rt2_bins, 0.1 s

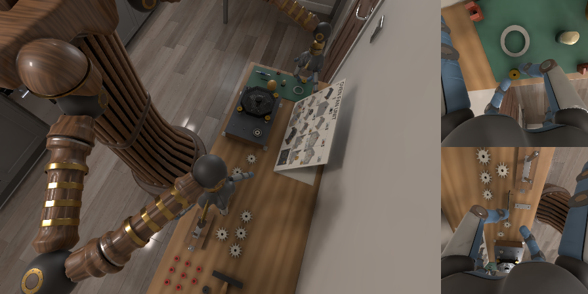R 494 -380 1136, 0 0 -100, -67 75 0, 40, tips 0 -30 179, 144 0 159, 0 30 179, -146 0 157. L 820 409 911, 4 -11 -99, -91 -41 0, 34, tips 0 26 179, 146 0 158, -1 -27 179, -146 0 157. Base. Camera 564 -538 1938, -10 39 -91, 98 22 -2

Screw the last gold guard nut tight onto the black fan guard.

0 128 128 128 128 128 128 202 128 128 128 128 128 128 128 128 128 128 128 128 128 128 128 128 128 128 212 128 128 128 128 128 128 128 128 128 128 128 128 128 128 128
